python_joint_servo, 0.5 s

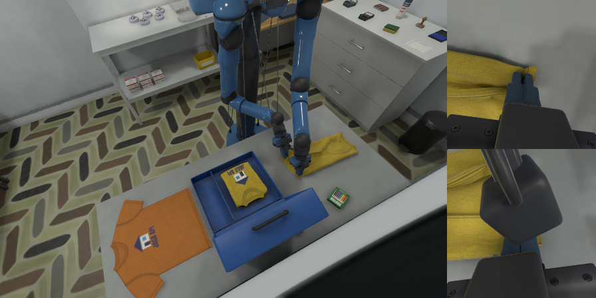R joints -24 -12 108 -20 -64 33, 469 -112 802, 60 -6 -80, -9 -100 0, 6. L joints -36 37 48 -8 -72 33, 595 -117 801, 27 -2 -96, -8 -100 0, 4. Torso joints 681. Base. Camera 874 -653 1823, -51 21 -83, 48 87 -8
right.servo_j([-0.426, -0.210, 1.887, -0.341, -1.117, 0.575])
right.gripper.move(0.006)
left.servo_j([-0.624, 0.649, 0.839, -0.145, -1.260, 0.576])
left.gripper.move(0.004)
torso.move(0.681)
base.move(0.000, 0.000, 0.000)

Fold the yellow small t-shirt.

right.servo_j([-0.503, -0.156, 1.946, -0.320, -1.235, 0.621])
right.gripper.move(0.001)
left.servo_j([-0.515, 0.532, 1.142, -0.002, -1.397, 0.448])
left.gripper.move(0.000)
